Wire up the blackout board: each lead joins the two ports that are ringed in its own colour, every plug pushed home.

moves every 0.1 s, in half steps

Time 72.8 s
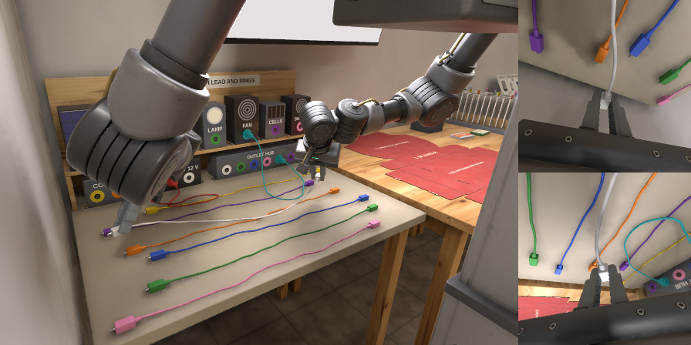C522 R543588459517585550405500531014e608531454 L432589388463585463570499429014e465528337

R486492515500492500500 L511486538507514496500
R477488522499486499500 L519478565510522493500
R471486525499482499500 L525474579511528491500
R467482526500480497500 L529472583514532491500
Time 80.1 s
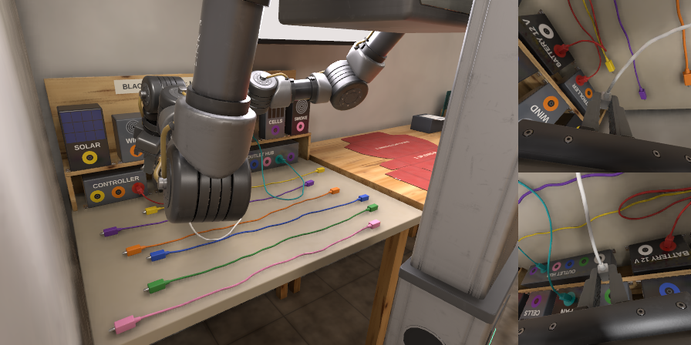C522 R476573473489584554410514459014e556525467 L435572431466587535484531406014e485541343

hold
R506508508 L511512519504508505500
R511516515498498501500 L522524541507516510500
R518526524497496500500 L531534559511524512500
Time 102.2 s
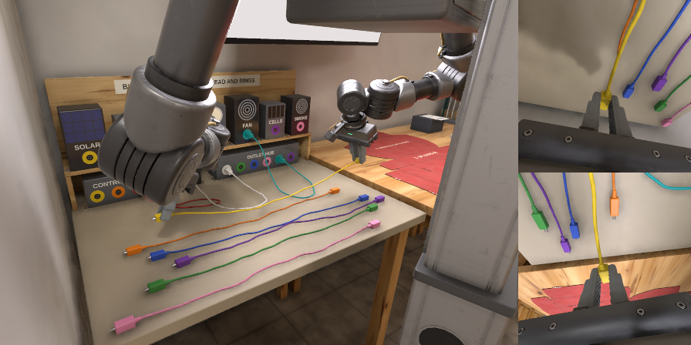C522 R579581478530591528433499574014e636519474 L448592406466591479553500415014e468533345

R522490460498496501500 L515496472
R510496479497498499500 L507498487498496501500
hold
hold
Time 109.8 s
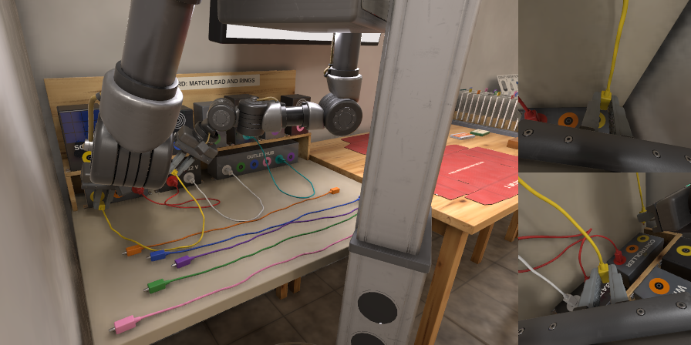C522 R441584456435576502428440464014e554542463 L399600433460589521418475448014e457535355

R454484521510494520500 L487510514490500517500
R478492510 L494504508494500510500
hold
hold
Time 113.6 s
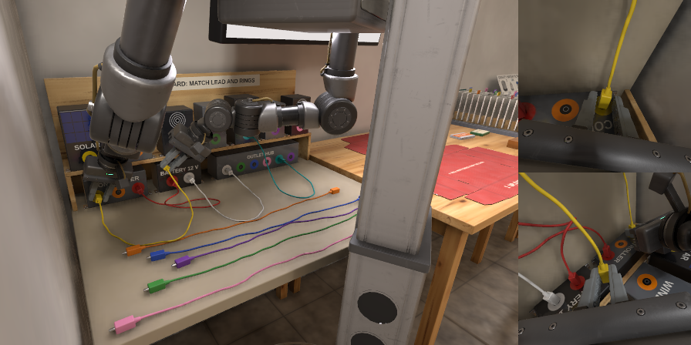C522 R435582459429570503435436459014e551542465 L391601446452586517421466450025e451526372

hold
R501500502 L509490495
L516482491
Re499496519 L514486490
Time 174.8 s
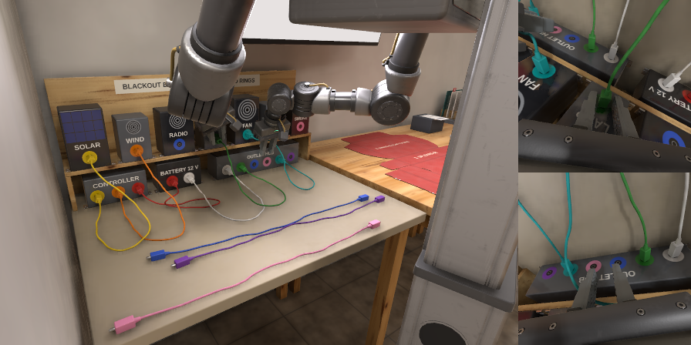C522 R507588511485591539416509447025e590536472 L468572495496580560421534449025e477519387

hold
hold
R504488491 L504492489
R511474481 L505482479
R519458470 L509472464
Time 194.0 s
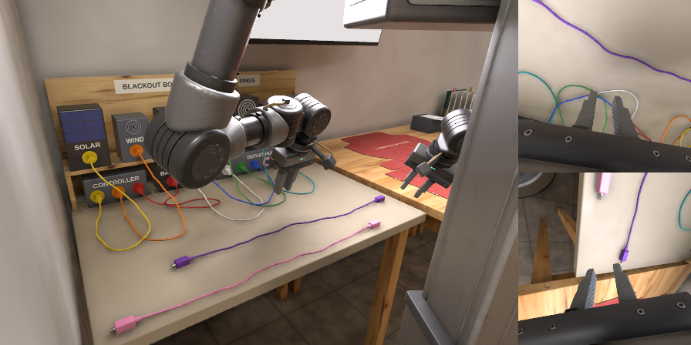C522 R602589443485587546421461547028e683526400 L516587435479594525424501435025e474536362

R465514480492508480500 L424518423491462494500
R464516476494508478500 L425516421491462496500
R466514476496508479500 L425514421492464498500
R464514476498508479500 L425514419492462498500
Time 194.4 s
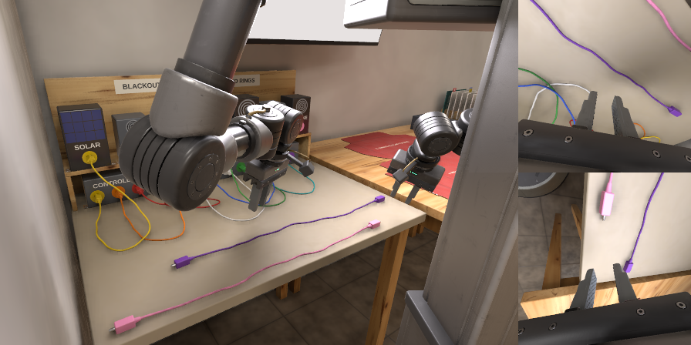C522 R594593438502591542419477554028e668531402 L498591417478597512447498415025e475533341

R466510476501510478500 L429512419492462500500e522480415
R466508476505510478500 L432512418494462501500e531480421
R468508477505508478500 L432510418493462503500e528478426
R469506481507508479500 L432508416493462503500e531480433
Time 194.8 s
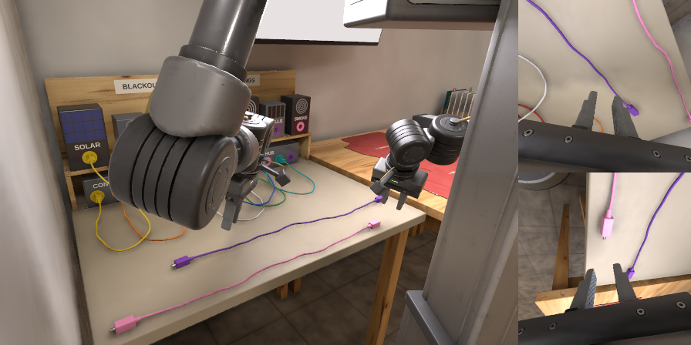C522 R587595434519588543420488559028e653532407 L484593400477597501472494404025e482529324

R469504483506510481500 L434506418495460505500e531478439
R469502483508510481500 L434506416497460505500e534478444
R470502486508510481500 L438506417496462507500e535478450
R472500488508510481500 L442506416498462508500e538480455
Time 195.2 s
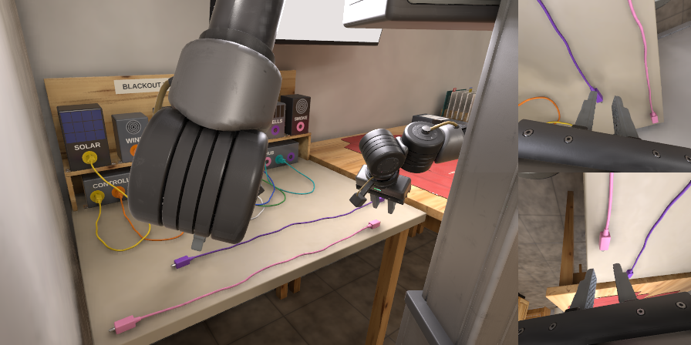C522 R581596430532583546423495563028e638533408 L472594385476597492496491400025e491525312

R475500491505510485500 L444504417500462510500
R481500492504506489500 L445504415500462510500
R489498496503504495500 L447504415499464512500
L450504416501464513500
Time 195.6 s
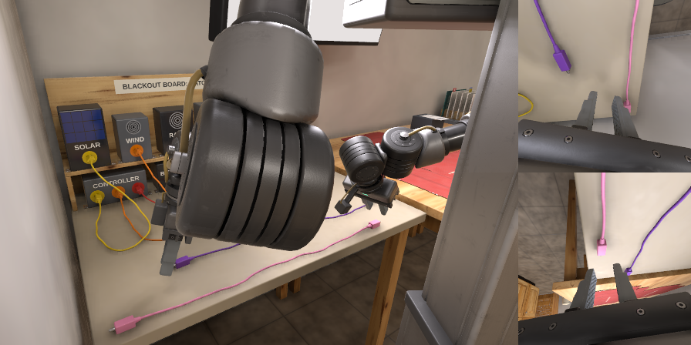C522 R577596429543577547426500568028e628533407 L460595368473595485523491403025e501522305

R502500500500500500500 L452502418503464515500
L457502421505466515500
L465502435503472515500
L475502452504478511500
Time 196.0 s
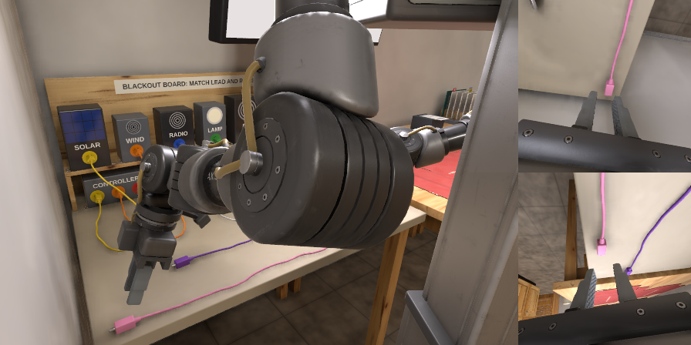C522 R577595429543577547427500568028e628533407 L450596349467592479549498413025e512521302

L485500474e508494493
Le499496494
L498500498500500502500e489496494
hold
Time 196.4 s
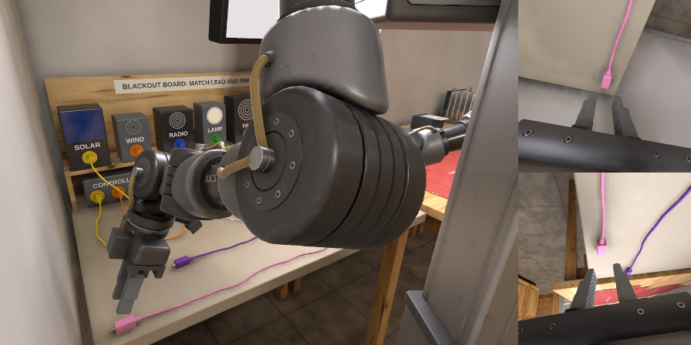C522 R577595429543577547426500568028e628533407 L448596346466592478553500415025e513520301

R500500500
hold
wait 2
R498500498
hold
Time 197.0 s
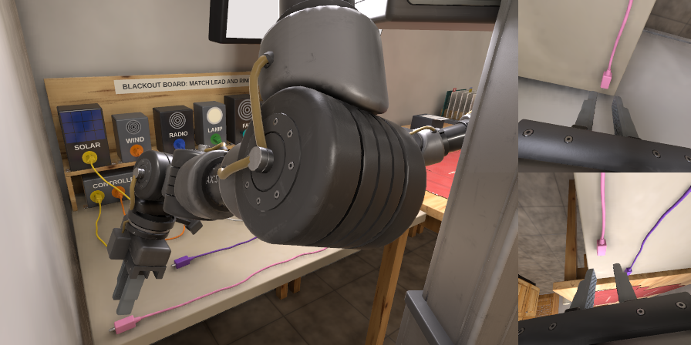C522 R576595428543577547426500568028e628533407 L448596346466591478553500415025e513520301

hold
hold
R502516502500498500500 L500516502500498500500
R502532502500496500500 L499532504
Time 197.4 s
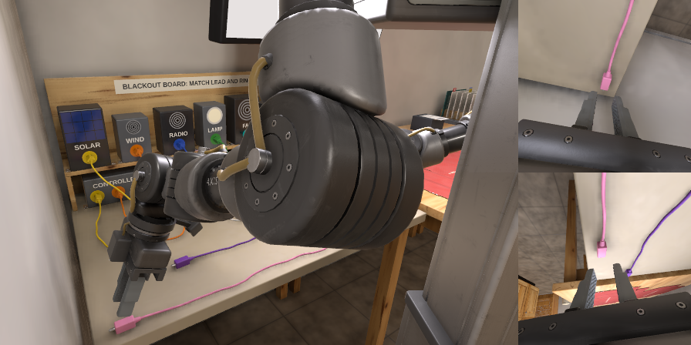C522 R577598429543577548426500567028e627533407 L448598346466591478554500416025e513520302

R502542502500494500500 L501542504500498500500
R500542502 L499542504500498500500
R500536502500498500500 L500536502
R500526500 L500526502
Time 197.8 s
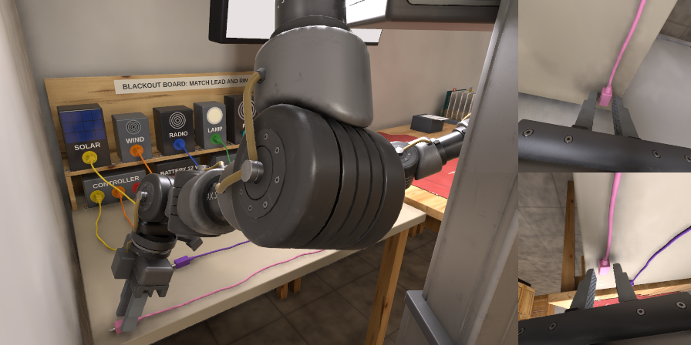C522 R577605429542576549424500565028e625533405 L448606347466591477555500416025e512523305

R500514500 L502514500
L502504500
hold
R500500498500500500472 L500498500500500500475
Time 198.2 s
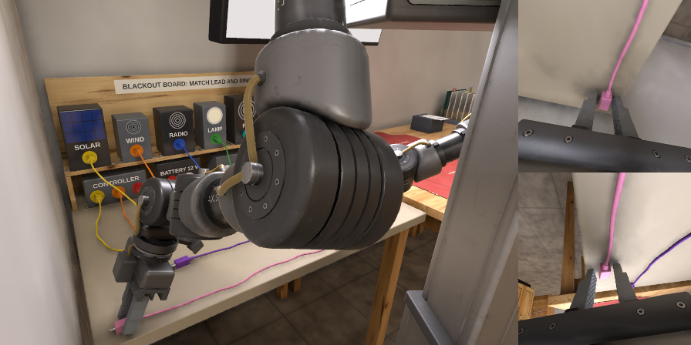C522 R577607429542577549424500565028e625533405 L448607347466591478555500416025e512524306

hold
hold
hold
hold
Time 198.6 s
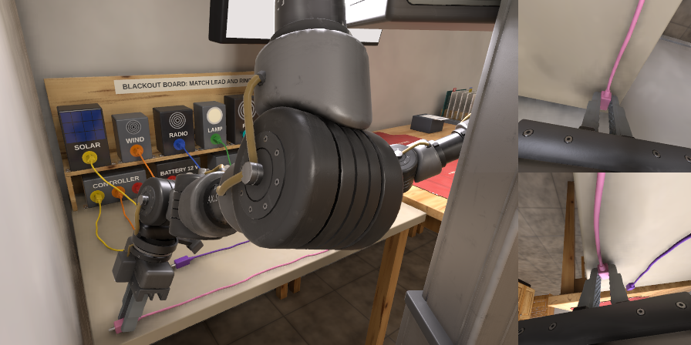C522 R577607429542576549424500565014e625533405 L448607347466591478555500416014e512524306

hold
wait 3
R498486500 L502484500
R498472502500498502500 L509468504500500498500
R496452511501494506500 L537464516500502492500
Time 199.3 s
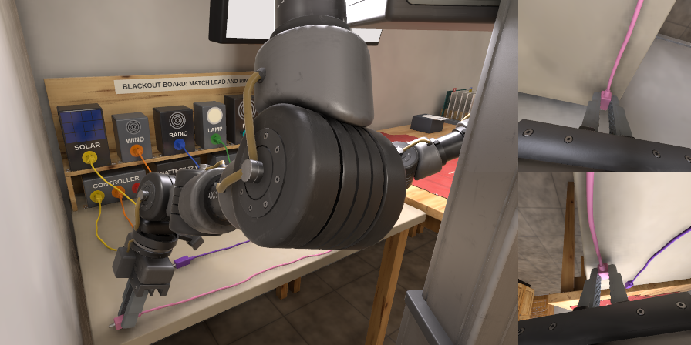C522 R576605429542577549424500565014e626533405 L449605347466591478555500416014e512523305

R497440526502488509500 L571470530499506484500
R494432546501480515500 L596478539500510480500
R496434558503474517500 L607484545503514476500
R496440569504472519500 L610488550503516476500
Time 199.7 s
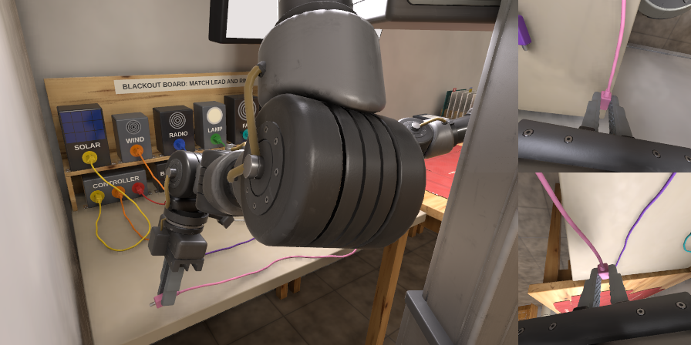C522 R575593435530579553418493557014e636530414 L463599353475595479550494414014e514521302

R495448573504472517500 L609488554503518476500
R496456577505470515500 L604490559504522480500
R496464579507470516500 L604492569508526481500e452504506
R497474581507470514500 L597492574509532488500e414508519
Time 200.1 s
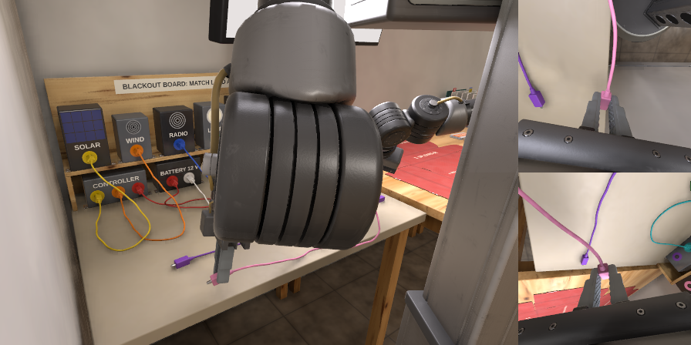C522 R574582452506579561409480536014e647523423 L488597366488598486534490406014e505520301

R497480583507468514500 L593494581508534490500e394518547
R500488588506468511500e546454543 L579498582509538496500e368528582
R499492590506468511500 L569502588508538500500e388536613
R499498590504468509500 L554504591507538508500e411540632
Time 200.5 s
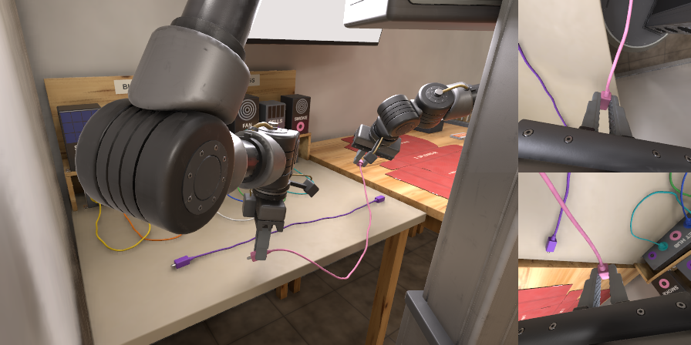C522 R574579470485576563405470514014e656514432 L504596382488599494508495400014e478524318

R500498588504466509500 L545504595506536511500
R500500586504466511500 L534506599505536515500
R500498586504468511500 L529508604504534517500
R498494585501468513500e509462526 L522510609502534521500
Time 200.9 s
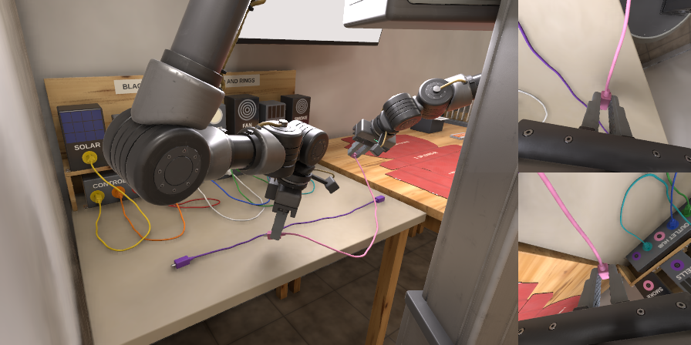C522 R574579488466573560407464491014e661506438 L512598402477597502483498401014e471532346

R493490582499468512500e500462529 L519510612499530522500
R490484576497468514500e494464527 L514510616499528522500
R489478569497468514500e489468524 L513510613497526522500
R491472561497472516500e485470523 L512508599498522520500
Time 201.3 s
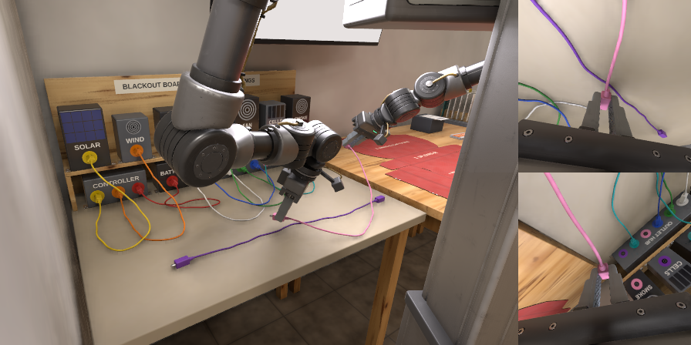C522 R572576502449569551414457473014e660498444 L515600423464593507466494406014e478537371

R492474545497478514500 L510506576499516516500
R495482525 L505502542
L501500515499502504500
R498496498500500500500 L498500500500500500500
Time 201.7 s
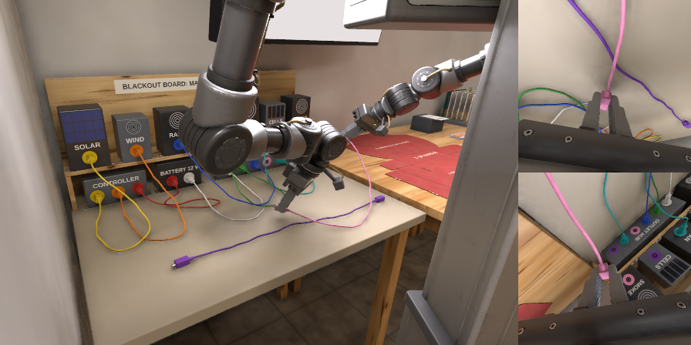C522 R571572511438566542422450463014e657495447 L516601436456589510458489410014e483537381

hold
hold
hold
B501500501
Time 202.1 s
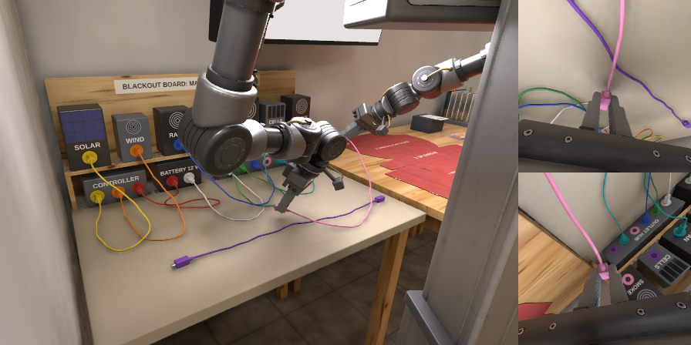C522 R571572511438566542421450463014e657495447 L516601436456589510458489410014e483537381

B510500508
B525500519
R495504505 B540501531
B546501536
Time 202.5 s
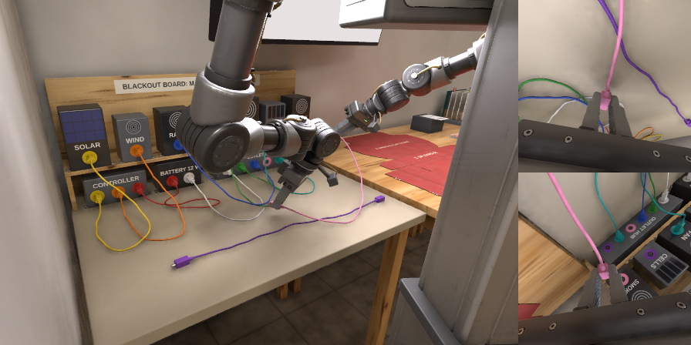C522 R563571518436566540423450459014e652495460 L512600441456589508462490408014e480537385

L495504509 B545501535
L498500499 B534501526
B518500515
R507490486
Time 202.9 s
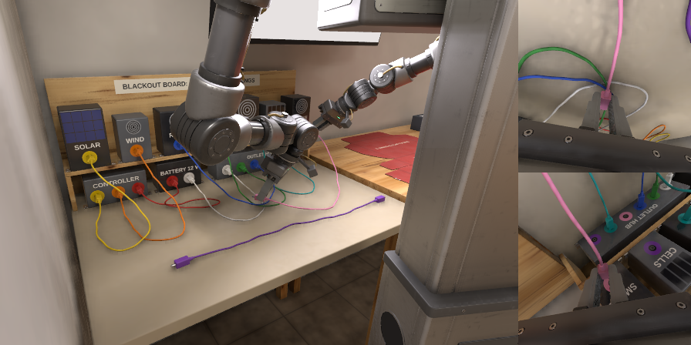C522 R547573534433567533427450454014e641495480 L503602453456590503470488405014e477537392

hold
hold
L501500504
hold
